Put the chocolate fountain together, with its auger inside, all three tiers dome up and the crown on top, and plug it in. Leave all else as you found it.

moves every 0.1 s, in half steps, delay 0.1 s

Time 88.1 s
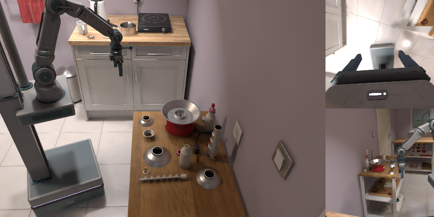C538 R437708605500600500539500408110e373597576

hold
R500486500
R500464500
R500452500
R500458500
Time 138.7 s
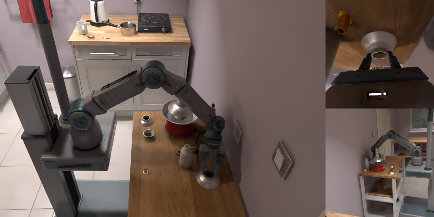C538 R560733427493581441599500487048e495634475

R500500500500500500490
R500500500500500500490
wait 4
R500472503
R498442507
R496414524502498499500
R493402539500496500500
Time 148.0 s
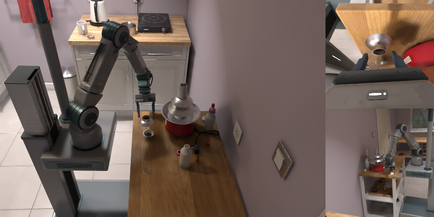C538 R485732523508581442599500514070e453611518

R500512500
hold
hold
R500500500500500500460
R500500500500500500460
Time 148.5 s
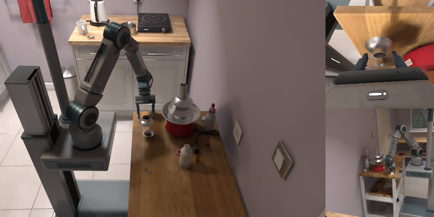C538 R485735523508581442599500514070e454612519

R500500500500500500460
R500500500500500500460
R500500500500500500490
R500500500500500500490
R500500500500500500490
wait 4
R502474499
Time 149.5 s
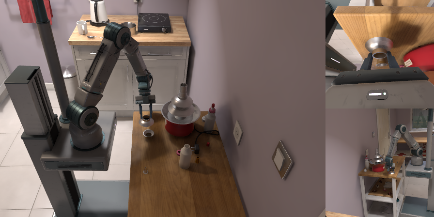C538 R485735523508581442599500514042e454612519

R504444499
R512416496
R521402494
R529394492
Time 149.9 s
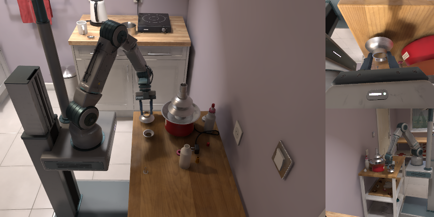C538 R486725523508581442599500514042e450607514

R531394491
R532394489
R534394491
R537394491
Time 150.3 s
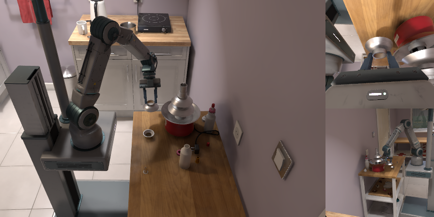C538 R492703521508581442599500514042e444600503

R537396491
R535396490
R534394491
R534394491
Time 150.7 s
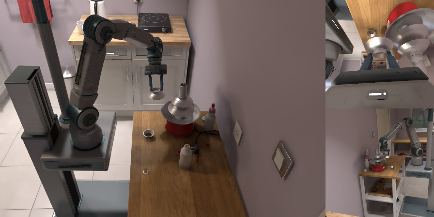C538 R499682519508581442599500514042e440597496

R538398490
R553408486500502500500
R569422483
R589450477500500500500
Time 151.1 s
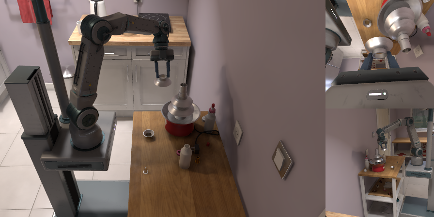C538 R506663517508581442599500514042e439596493

R598482475
R592520478
R576546483
R545552489
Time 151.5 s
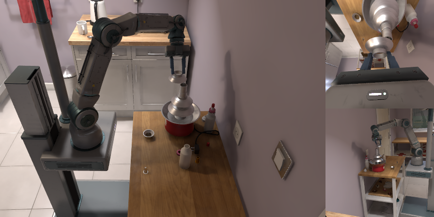C538 R526656513507582443599501513042e449600496

R516544495
R502528499
R498514501
R500506500
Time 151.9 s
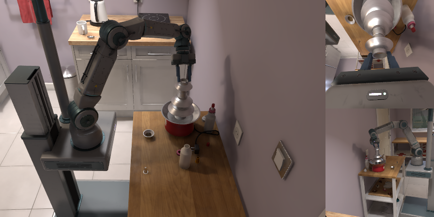C538 R531665511508581442599500513042e454603498

hold
hold
hold
hold
R498506501
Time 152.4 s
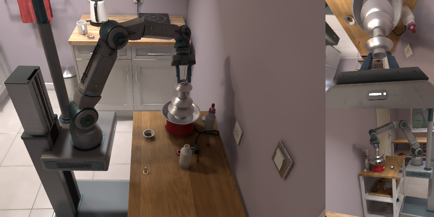C538 R531666511508581442599500513042e454603498

R500516503
R500528503
R498534501
R500538500
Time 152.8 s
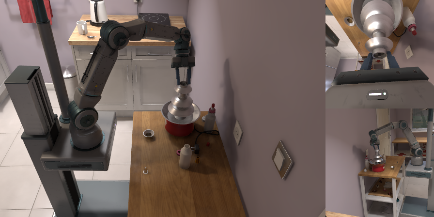C538 R531669512508581442599500513042e455603499

R500536500
R500530500e500504510
R500520500
R498510501
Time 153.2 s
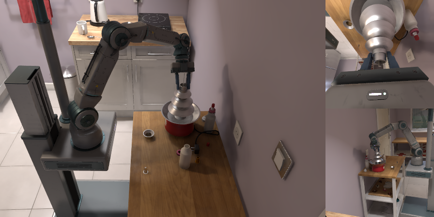C538 R531676512508581442599500513042e456604500

R500504500
hold
hold
R500504500500500500528
hold
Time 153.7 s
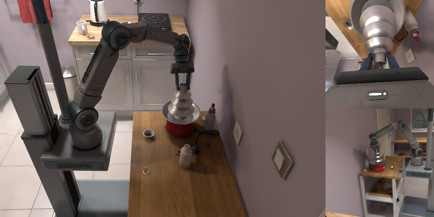C538 R531677512508581442599500513042e456604501

hold
hold
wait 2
R498478514
R494454528502500499514
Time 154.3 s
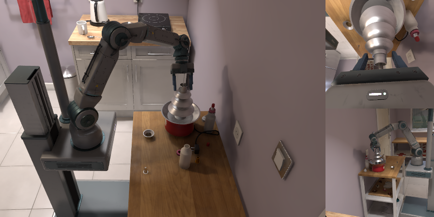C538 R531677512508581442599500513070e456604501

R483430534
R470420524500498500500
R449426494500494500500
R430446464498492501500
